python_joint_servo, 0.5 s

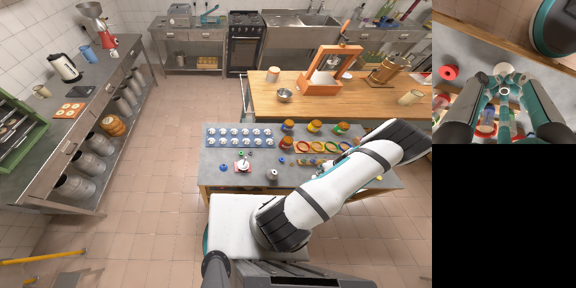R joints 56 57 90 0 33 -115, 376 -476 52, 0 1 -100, 53 85 0, 16, tips 0 -15 147, 15 -5 147, 10 14 147, -9 13 147, -15 -5 147. Torso joints 805. Base. Camera 12 186 929, 55 2 -83, 3 -100 0
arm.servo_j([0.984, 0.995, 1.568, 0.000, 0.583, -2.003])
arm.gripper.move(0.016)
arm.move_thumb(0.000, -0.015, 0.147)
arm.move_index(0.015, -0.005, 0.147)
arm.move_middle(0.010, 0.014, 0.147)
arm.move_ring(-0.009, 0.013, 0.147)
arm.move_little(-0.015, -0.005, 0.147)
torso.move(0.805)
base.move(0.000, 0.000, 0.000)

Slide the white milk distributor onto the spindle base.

arm.servo_j([0.981, 0.948, 1.597, 0.000, 0.600, -1.999])
arm.gripper.move(0.000)
arm.move_thumb(0.000, -0.008, 0.143)
arm.move_index(0.006, -0.001, 0.141)
arm.move_middle(0.003, 0.005, 0.141)
arm.move_ring(-0.004, 0.004, 0.141)
arm.move_little(-0.005, -0.001, 0.141)
